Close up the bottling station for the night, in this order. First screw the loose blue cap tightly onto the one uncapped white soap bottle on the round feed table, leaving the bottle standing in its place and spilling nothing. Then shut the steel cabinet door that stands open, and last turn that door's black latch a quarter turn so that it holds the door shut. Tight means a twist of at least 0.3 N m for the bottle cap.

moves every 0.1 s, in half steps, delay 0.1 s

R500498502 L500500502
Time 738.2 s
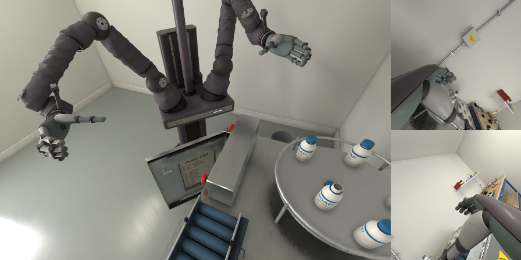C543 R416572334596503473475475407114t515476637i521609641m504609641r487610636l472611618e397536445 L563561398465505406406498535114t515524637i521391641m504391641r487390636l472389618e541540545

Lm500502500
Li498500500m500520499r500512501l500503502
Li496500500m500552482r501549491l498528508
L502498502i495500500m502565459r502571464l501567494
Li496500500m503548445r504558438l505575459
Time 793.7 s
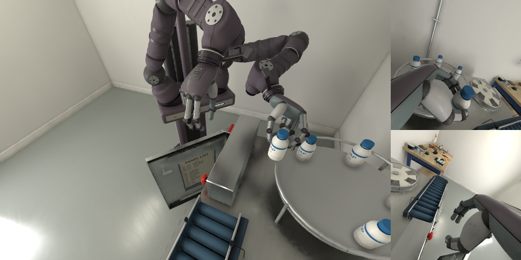C543 R493582343501599490438493422036t515518639i523568640m506568640r491532570l478532562e468521455 L552598334467550420407500537036t516490640i524440641m507439641r491463558l477464552e603578461

R358540408468468499500t500496501i501501501m500501501r500500501l500500501 L576494414500448500500
R358544424466466499500 L572498418500452498500
R359548438466466497500i500502501 L567502425500456498500
R365552461466466497500 L554512438500464498500
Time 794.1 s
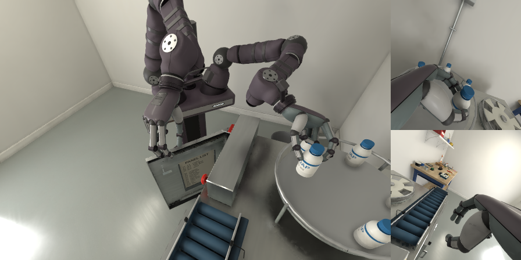C543 R468589324505596472454477414036t515517640i524568641m506568641r491532570l478532562e464520453 L568598317495550413400500505036t516490640i524440641m507439641r491463558l477464552e592578444

R371552479466464497500e605560461 L543524451500474500500
R375554497464464498500e576556438 L533536465500482500500
R367562515458460498500e506528417 L524550475
R363576534454456499500e420494404 L515560484
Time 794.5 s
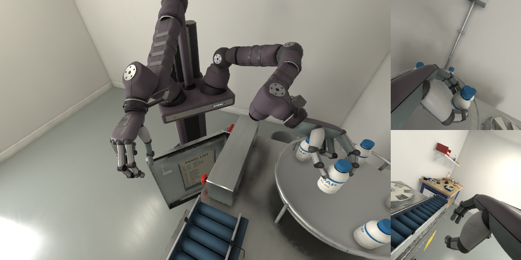C543 R450598319513590459470464412037t515516640i524568641m506568641r491532571l478532563e476527449 L575601310508550414400500491036t516490640i524440641m507439641r491463558l477464552e587580438

R373580555454458499500e358474404 L505560491
R392580569456460498500e339480402 L502554496
R413576577458462498500e351502398 L502544500
R430578583462464500500e372530390 L502540502
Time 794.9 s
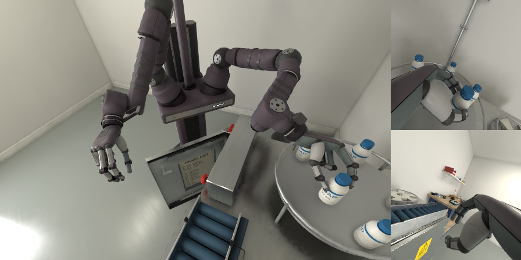C543 R428612327526576441492440420037t515516640i524568641m506568641r491532571l478532563e454525429 L577612307510550414401500489036t516490640i524440641m507439641r491463558l477464552e587587435

R440578586466466497500e390556382 L500534502
R450584598468466497500e403580371 L500530502
R459590609468464497500e408610363 L500526502
R469592614471466495500e405622375 L500518502
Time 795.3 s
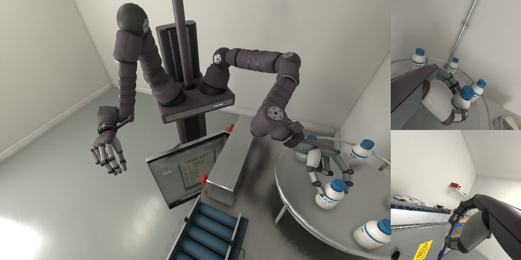C543 R419623339536565433505427432037t515516640i524568641m506568641r491532571l478532563e441532415 L578617307510550414401500489036t516490640i524440641m507439641r491463558l477464552e587589435

R481586608475470494500e371596421 L500510502
R490576602479474494500e336564470
R500568599481476496500e316546509 L500500504
R508564600482476498500e320550524
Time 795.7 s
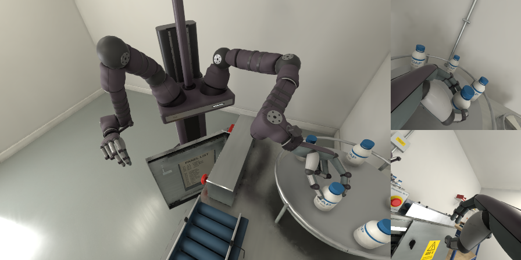C543 R415638356548554431514417445037t515516640i524568641m506568641r491532571l478532563e421548400 L578620307509550414401500489036t516490640i524440641m507439641r491463558l477464552e587590435

R514566601482476500500e336562529
R521572610480476500500e348584527 L500500502
R529582624478474498500e350610531
R537592631478472498500e352630543
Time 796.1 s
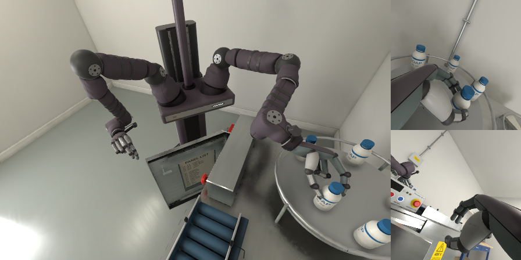C543 R417650375557545431520411458037t515516640i524568641m506568641r491532571l478532563e387562404 L578620307509550414401500489036t516490640i524440641m507439641r491463558l477464552e587590435

R541600629480472498500e354640565
R543604612482476498500e369644578
R539608585484480498500e390638582
R533606553488484499500e415630579
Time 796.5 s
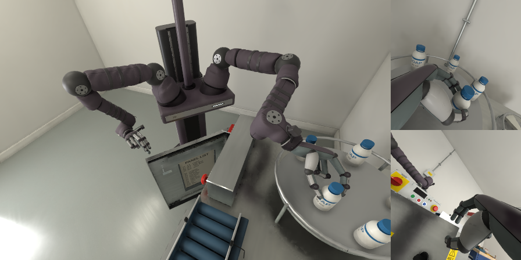C543 R424666395565537434524407472037t515516640i524568641m506568641r491532571l478532563e364585415 L577620307509550414401500489036t516490640i524440641m507439641r491463558l477464552e587590435

R526602521e439610569 L502500502
R518586502e461588550
R511564493e483566528
R505540493 Le500506498
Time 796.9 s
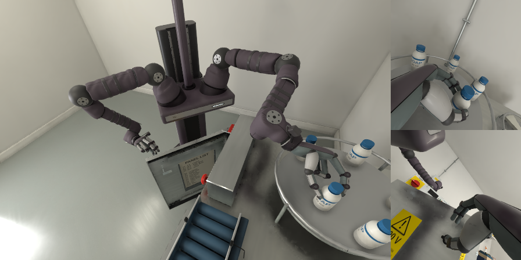C543 R428682399569534436525406477037t515516640i524568641m506568641r491532571l478532563e356602425 L577620307509550414401500489036t516490640i524440641m507439641r491463558l477464552e587590435

hold
R502508500
hold
hold
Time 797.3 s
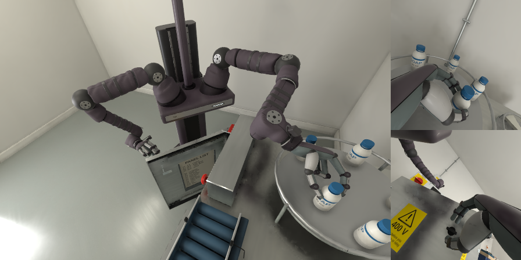C543 R428686398569534437525406477037t515516640i524568641m506568641r491532571l478532563e356604425 L577620307509550414401500489036t516490640i524440641m507439641r491463558l477464552e587591435

hold
hold
hold
R502498502
R504498502
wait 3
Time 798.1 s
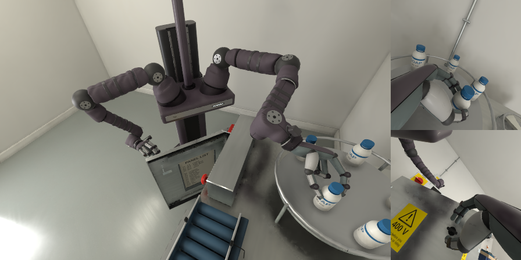C543 R429686398569534437525406477037t515516640i524568641m506568641r491532571l478532563e356604425 L577620307510550414401500489037t516491640i524440641m507439641r491463558l477464552e587591435

Lt501474496i498514495m499512495
L500498502t500491499i499505498m500504498
Lt500501500i500499500m500499500
Lt500503500i500497500m500497500
R504498496 Lt500505500i500495500m500495500
R507498487 Lt499511499i500484499m500483499r500502505l501502504
R513498471 L502496504t499506499i500484499r500502506l501504507
